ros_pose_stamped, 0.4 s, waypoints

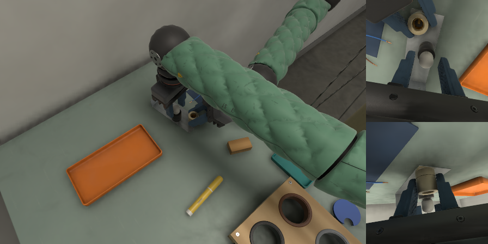R 761 80 23, 68 -8 -73, 11 99 0, 29. L 810 64 58, 0 0 -100, 71 70 0, 38. Camera 813 428 586, -3 -51 -86, -100 9 -1
right_pose: {position: {x: 0.7608, y: 0.0796, z: 0.0230}, orientation: {x: 0.052, y: 0.928, z: -0.022, w: 0.367}}
right_gripper: {position: 0.0293}
left_pose: {position: {x: 0.8096, y: 0.0641, z: 0.0581}, orientation: {x: -0.385, y: -0.923, z: 0.000, w: 0.002}}
left_gripper: {position: 0.0379}

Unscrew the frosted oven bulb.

right_pose: {position: {x: 0.7607, y: 0.0795, z: 0.0220}, orientation: {x: 0.052, y: 0.928, z: -0.022, w: 0.367}}
right_gripper: {position: 0.0000}
left_pose: {position: {x: 0.8095, y: 0.0636, z: 0.0490}, orientation: {x: -0.385, y: -0.923, z: 0.000, w: 0.001}}
